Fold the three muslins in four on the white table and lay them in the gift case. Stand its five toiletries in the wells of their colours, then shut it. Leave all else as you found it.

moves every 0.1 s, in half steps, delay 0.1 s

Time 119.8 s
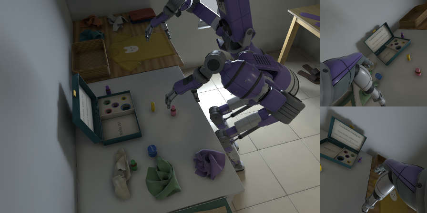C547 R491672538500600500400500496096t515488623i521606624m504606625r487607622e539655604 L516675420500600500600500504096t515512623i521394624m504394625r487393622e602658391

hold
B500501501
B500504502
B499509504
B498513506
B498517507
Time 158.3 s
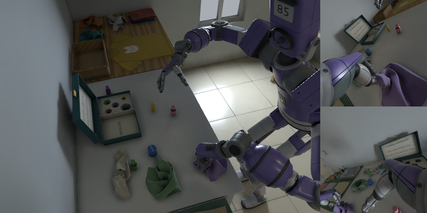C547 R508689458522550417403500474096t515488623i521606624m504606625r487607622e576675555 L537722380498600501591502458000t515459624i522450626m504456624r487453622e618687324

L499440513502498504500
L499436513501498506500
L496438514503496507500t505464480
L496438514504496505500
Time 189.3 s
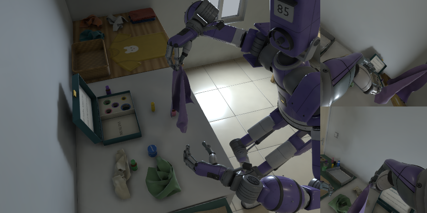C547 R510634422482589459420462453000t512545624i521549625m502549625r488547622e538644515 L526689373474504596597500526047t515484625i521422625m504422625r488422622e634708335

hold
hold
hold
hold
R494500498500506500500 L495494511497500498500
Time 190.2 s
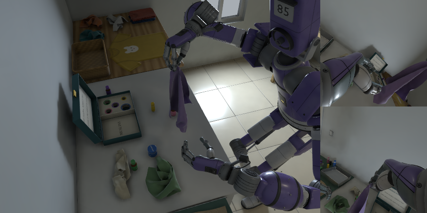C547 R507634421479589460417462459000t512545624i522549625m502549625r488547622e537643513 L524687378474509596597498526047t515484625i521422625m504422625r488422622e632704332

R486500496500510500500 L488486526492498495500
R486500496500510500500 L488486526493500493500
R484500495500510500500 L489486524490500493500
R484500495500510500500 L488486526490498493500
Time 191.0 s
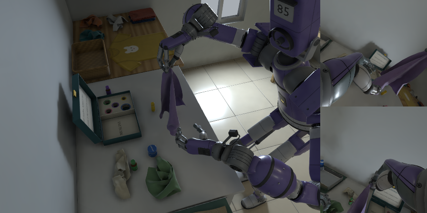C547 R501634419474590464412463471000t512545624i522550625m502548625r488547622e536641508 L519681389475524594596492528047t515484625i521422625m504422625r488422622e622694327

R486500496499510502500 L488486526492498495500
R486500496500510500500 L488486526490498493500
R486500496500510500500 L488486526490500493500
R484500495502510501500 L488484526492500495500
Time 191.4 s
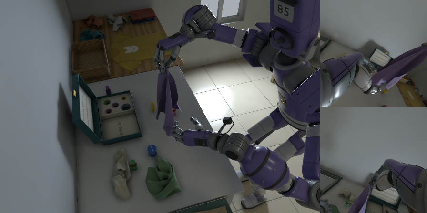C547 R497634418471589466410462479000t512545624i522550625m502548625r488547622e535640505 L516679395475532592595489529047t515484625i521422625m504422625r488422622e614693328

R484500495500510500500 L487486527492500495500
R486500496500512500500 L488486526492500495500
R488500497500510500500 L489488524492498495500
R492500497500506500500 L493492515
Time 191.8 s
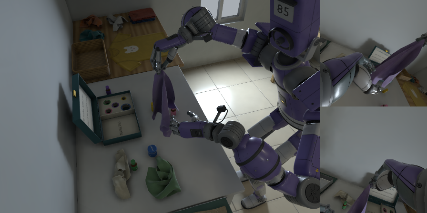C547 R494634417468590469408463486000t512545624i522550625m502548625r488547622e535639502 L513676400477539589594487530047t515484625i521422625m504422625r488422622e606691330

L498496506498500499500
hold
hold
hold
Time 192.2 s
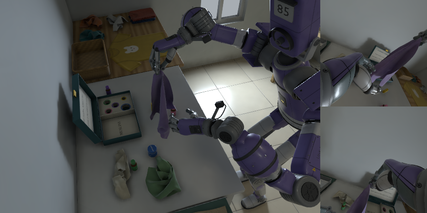C547 R493634417468589469408462487000t512545624i522550625m502548625r488547622e535639501 L513675402477540589594486531047t515484625i521422625m504422625r488422622e603691331

hold
hold
hold
hold
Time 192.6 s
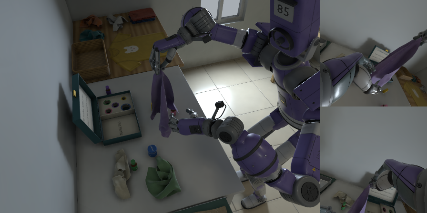C547 R493634417468589469408462487000t512545624i522550625m502548625r488547622e535639501 L513675402477540589594486531047t515484625i521422625m504422625r488422622e603691331

hold
hold
hold
hold
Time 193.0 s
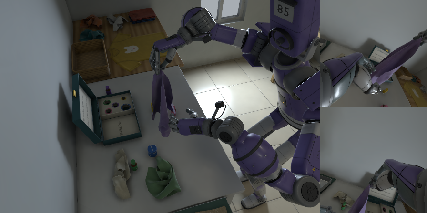C547 R493634417468589469408462487000t512545624i522550625m502548625r488547622e535639501 L513675402477540589594486531047t515484625i521422625m504422625r488422622e603691331

hold
hold
hold
hold
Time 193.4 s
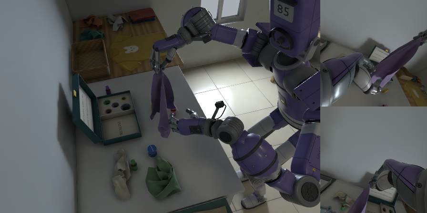C547 R493634417468589469408462487000t512545624i522550625m502548625r488547622e535639501 L513675402477540589594486531047t515484625i521422625m504422625r488422622e603691331

hold
hold
hold
hold
hold
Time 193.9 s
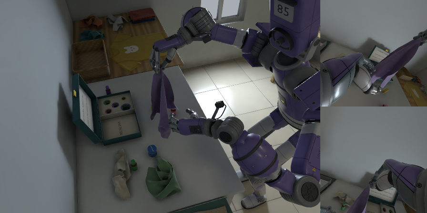C547 R493634417468589469408462487000t512545624i522550625m502548625r488547622e535639501 L513675402477540589594486531047t515484625i521422625m504422625r488422622e603691331

hold
hold
hold
hold
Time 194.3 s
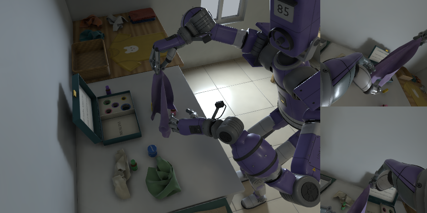C547 R493634417468589469408462487000t512545624i522550625m502548625r488547622e535639501 L513675402477540589594486531047t515484625i521422625m504422625r488422622e603691331

hold
hold
hold
hold
L495506511t500494500i500505500m500505500r500505500
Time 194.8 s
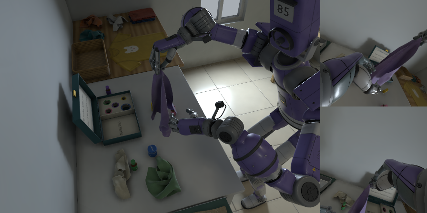C547 R493634417468589469408462487000t512545624i522550625m502548625r488547622e535639501 L513675402477540589594486531047t515484625i521422625m504422625r488422622e603691331

L491512521i500510500
L488514526t500494500i500505500m500505500r500506500
L488512526t500495500i500504500m500505500r500506500e484504511
L489512524t500498499i499500500m500502500
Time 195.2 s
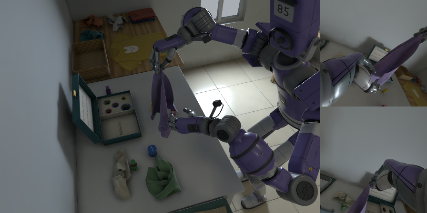C547 R493634417468589469408462487000t512545624i522550625m502548625r488547622e535639501 L511677405477540589594486531035t515479625i521430625m504427625r488427622e600692334

L491512525t500491498i500505499m500502499
L491512525t500498500i500502500m500502500
L489512524t500495499i500502500m500502500
L493508515t501488497i500506499m500505499r500503500
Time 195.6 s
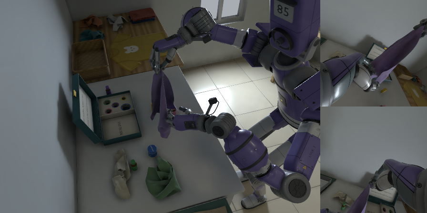C547 R493634417468589469408462487000t512545624i522550625m502548625r488547622e535639501 L509680411477540589594487531025t515472624i521433625m504431625r488432622e597694336

Lt500502500i500499500m500501500r500500499
Li500498501r500499500
Lt499508502r500498500
hold
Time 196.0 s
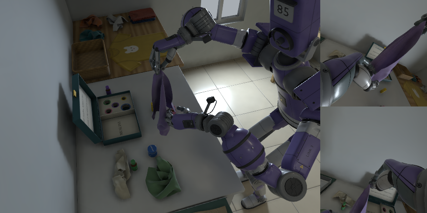C547 R494634417468589469408462487000t512545624i522550625m502548625r488547622e535639501 L508681413477540589594486531023t515471623i521433625m504433625r488432621e596695338

hold
hold
hold
hold
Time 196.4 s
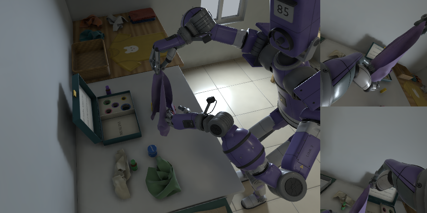C547 R493634417468589469408462487000t512545624i522550625m502548625r488547622e535639501 L508681413477540589594486531027t515474624i521432626m504432625r488431622e596695338

hold
hold
hold
hold
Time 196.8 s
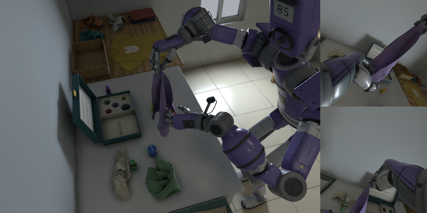C547 R493634417468589469408462487000t512545624i522550625m502548625r488547622e535639501 L508681413477540589594486531027t515474624i521432626m504432625r488431622e596695338

hold
hold
hold
hold
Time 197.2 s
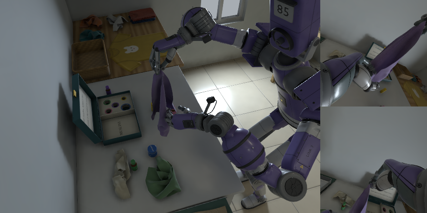C547 R493634417468589469408462487000t512545624i522550625m502548625r488547622e535639501 L508681413477540589594486531027t515474624i521432626m504432625r488431622e596695338

hold
Lt500496500i500505500m500503500r500504500
Lt500494500i500506500m500505500r500505500
Lt500494500i500506500r500505500
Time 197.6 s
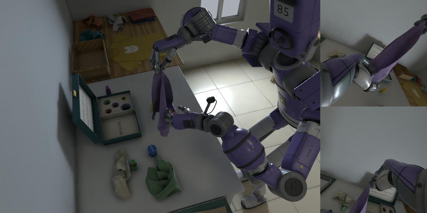C547 R493634417468589469408462487000t512545624i522550625m502548625r488547622e535639501 L508681413477540589594486531025t515473624i521434626m504433625r488432622e596695338

Lt500495500i500507500m500505500r500505500
Lt500496500i500506500m500505500r500505500
Lt500496500i500507499m500505500r500505500
Lt500496500i500507499m500505500r500506500
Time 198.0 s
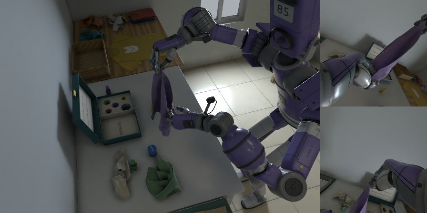C547 R493634417468589469408462487000t512545624i522550625m502548625r488547622e535639501 L508681413477540589594486531010t515466624i521442626m504440625r488439622e596695338

Lt500495500i500506500m500505500r500506500
Lt500495500i500505500m500505500r500506500
Lt500495500i500505499m500505500r500506500
Lt500494500m500505500r500506500
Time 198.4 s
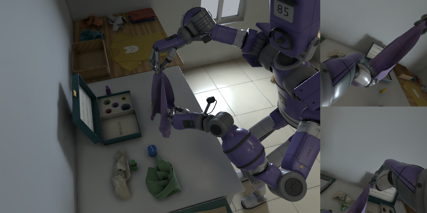C547 R493634417468589469408462487000t512545624i522550625m502548625r488547622e535639501 L508681413477540589594486531000t515462625i521449626m504446625r488447622e596695338

Lt500492500m500505500
Lt500492499m500505500
Lt501487495i499508497m500503498
Lt503471489i498517493m501509495
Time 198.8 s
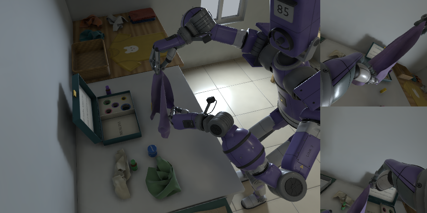C547 R493634417468589469408462487000t512545624i522550625m502548625r488547622e535639501 L508681413477540589594486531000t514460626i522449626m504450627r488452622e596695338

Lt505459480i496524488m501512493
Lt506458479i497525488m501513493
hold
Lt506461479
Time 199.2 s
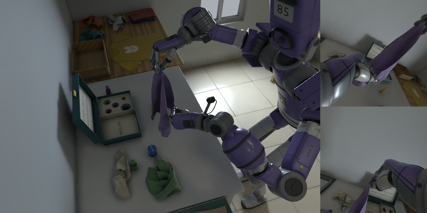C547 R493634417468589469408462487000t512545624i522550625m502548625r488547622e535639501 L508681413477540589594486531000t514456625i522450626m504453625r488453622e596695338

hold
hold
hold
hold
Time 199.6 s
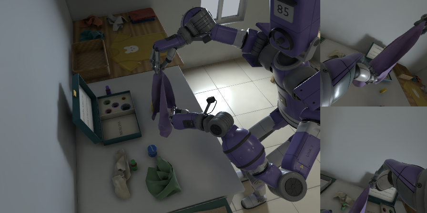C547 R493634417468589469408462487000t512545624i522550625m502548625r488547622e535639501 L508681413477540589594486531000t514455625i522449626m503456624r488453622e596695338

Lm502507496
hold
hold
hold
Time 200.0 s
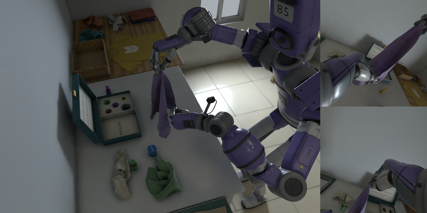C547 R493634417468589469408462487000t512545624i522550625m502548625r488547622e535639501 L508681413477540589594486531000t514455625i523449626m504457623r488453622e596695338

hold
hold
hold
hold
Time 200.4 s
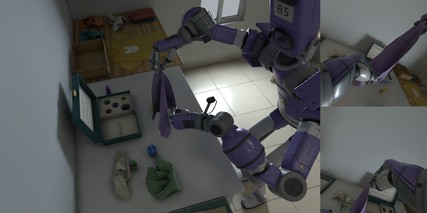C547 R493634417468589469408462487000t512545624i522550625m502548625r488547622e535639501 L508681413477540589594486531000t514455625i523449626m504457623r488453622e596695338

hold
hold
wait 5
R498510511500496496500 L506498480490504501500
R499520521498490492500e504512531 L511494457482508502500
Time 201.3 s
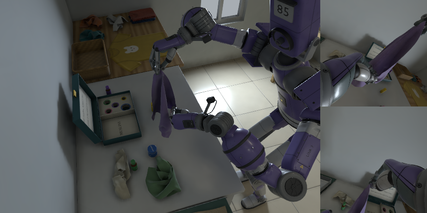C547 R493634417468589469408462487000t512545624i522550625m502548625r488547622e535639501 L508681413477540589594486531000t514455625i523449626m504457623r488453622e596695338

R499524523497488491500 L511490450479508503500
R499528523499488490500 L510488454477508502500
R499528523499490490500 L510488459477508502500
R502530523499490490500 L508486462478508505500
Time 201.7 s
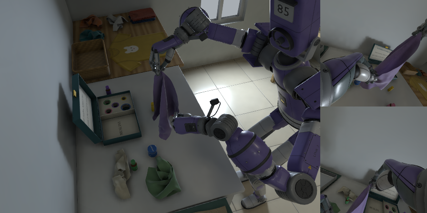C547 R494639422476591466407468480000t512545624i522550625m502549625r488547622e536642508 L511679403481553583596493527000t515454625i523449626m504457623r488453622e599688332

R503530521499488490500 L506484466478508505500
R502530518499488490500 L505484470477508502500
R502534518500490488500 L505482474473508501500
R505534518500490488500 L504478476468508501500
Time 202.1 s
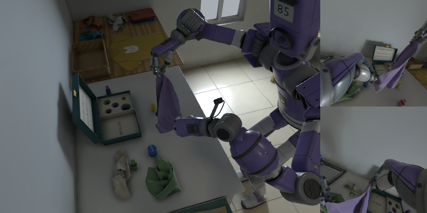C547 R494645426486592464407475472000t512545624i522550625m502549625r488547622e537648514 L512676395484566574598499522000t514453624i523449626m504457623r488453622e600682329

R508536517502490489500 L501474479467506500500
R508538517502490489500 L501472484468506501500
R508540517502490489500 L500468486468506501500
R508542517502490489500 L497464486467506500500
